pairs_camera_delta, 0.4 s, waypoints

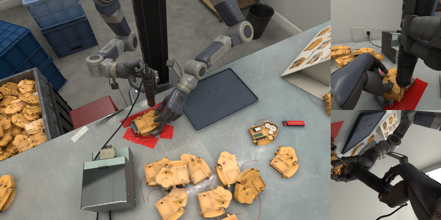R -58 -82 702, 53 65 -55, 84 -48 25, 32, tips 15 25 124, 23 71 125, 6 72 125, -10 43 56, -22 42 51. L -34 25 782, -68 57 46, -1 -64 77, 12, tips 15 -28 124, 15 -67 125, 6 -43 74, -10 -41 67, -21 -39 60. Base. Camera 738, -4 -51 -86

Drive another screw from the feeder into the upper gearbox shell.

R: position x=+0 y=+0 z=+0 rotation rx=+0.1 ry=+0.2 rz=-0.1 grip=-15 thumb thumb_x=+5 thumb_y=+31 thumb_z=-11 index index_x=+0 index_y=-12 index_z=-3 middle middle_x=+0 middle_y=-16 middle_z=-5 ring ring_x=+0 ring_y=+0 ring_z=+0 little little_x=+0 little_y=+0 little_z=+0 | L: position x=+0 y=+3 z=+3 rotation rx=+0.1 ry=+0.3 rz=-0.3 grip=+6 thumb thumb_x=-6 thumb_y=+5 thumb_z=+1 index index_x=+0 index_y=+0 index_z=+1 middle middle_x=+0 middle_y=+0 middle_z=+0 ring ring_x=+0 ring_y=+0 ring_z=+0 little little_x=+0 little_y=+0 little_z=+0 | base forward=+0 left=+0 turn_left=+0.0
